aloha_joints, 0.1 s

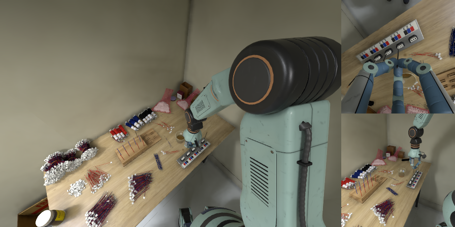R joints -12 25 123 -6 29 -50, 369 75 146, -5 -4 -100, 38 92 -5, 0, tips 0 -9 147, 5 3 146, -5 3 146. Torso joints 288. Base. Camera 50 206 796, 65 -3 -76, -5 -100 0
[-0.208, 0.436, 2.140, -0.105, 0.507, -0.879, 0.00, 0.000, -0.009, 0.147, 0.005, 0.003, 0.146, -0.005, 0.003, 0.146, 0.288, 0.000, 0.000, 0.000]

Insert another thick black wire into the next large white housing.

[-0.208, 0.443, 2.141, -0.107, 0.497, -0.878, 0.00, 0.000, -0.003, 0.144, -0.001, -0.001, 0.142, 0.002, -0.001, 0.142, 0.288, 0.000, 0.000, 0.000]
